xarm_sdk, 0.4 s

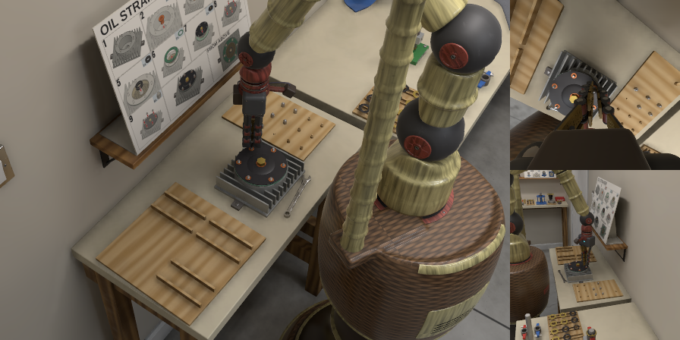R 384 198 98, 0 1 -100, 89 -46 0, 6. Camera -601 755 1329, 56 -32 -77, -47 -88 3
arm.set_servo_cartesian([383.9, 198.3, 97.8, -179.9, -0.4, 62.3])
arm.set_gripper_position(38)

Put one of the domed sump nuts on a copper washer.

arm.set_servo_cartesian([383.5, 198.8, 96.3, -179.9, -0.4, 62.4])
arm.set_gripper_position(0)
